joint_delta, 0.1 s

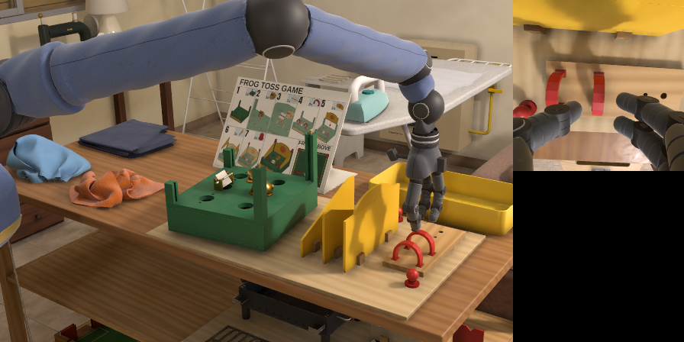R joints -2 107 -28 74 -64 24 96, 458 -1024 110, 3 -1 -100, 94 -33 3, 38, tips 0 -31 176, 15 30 178, -15 30 178. Torso joints 658. Base. Camera -1088 -1122 807, 89 28 -35, 29 -96 -4

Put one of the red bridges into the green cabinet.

R502497498499502498502499t500500500i500500500m500500500 B500500500
